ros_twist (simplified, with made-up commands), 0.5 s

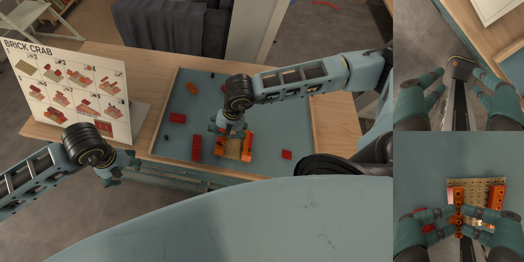R 339 -208 891, 1 -1 -100, -57 -82 0, 6, tips 19 -11 108, 19 11 108, -19 11 108, -19 -11 108. L 318 146 897, 0 0 -100, 32 -95 0, 49, tips 18 33 131, 19 -33 131, -19 -33 131, -19 33 131. Base. Head -19 63. Camera 112 -21 1446, 43 -15 -89, -33 -95 0

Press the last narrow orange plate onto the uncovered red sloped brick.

right_twist: {linear: {x: -0.004, y: 0.003, z: -0.013}, angular: {x: 0.02, y: 0.01, z: 0.00}}
right_gripper: {position: 0.000}
right_thumb: {thumb_x: 0.000, thumb_y: 0.000, thumb_z: 0.000}
right_index: {index_x: 0.000, index_y: 0.000, index_z: 0.000}
right_middle: {middle_x: 0.000, middle_y: 0.000, middle_z: 0.000}
right_ring: {ring_x: 0.000, ring_y: 0.000, ring_z: 0.000}
left_twist: {linear: {x: 0.000, y: 0.000, z: 0.000}, angular: {x: 0.00, y: 0.00, z: 0.00}}
left_gripper: {position: 0.050}
left_thumb: {thumb_x: 0.000, thumb_y: 0.000, thumb_z: 0.000}
left_index: {index_x: 0.000, index_y: 0.000, index_z: 0.000}
left_middle: {middle_x: 0.000, middle_y: 0.000, middle_z: 0.000}
left_ring: {ring_x: 0.000, ring_y: 0.000, ring_z: 0.000}
cmd_vel: {linear: {x: 0.000, y: 0.000}, angular: {z: 0.000}}
head: {pan: 0.00, tilt: 0.00}
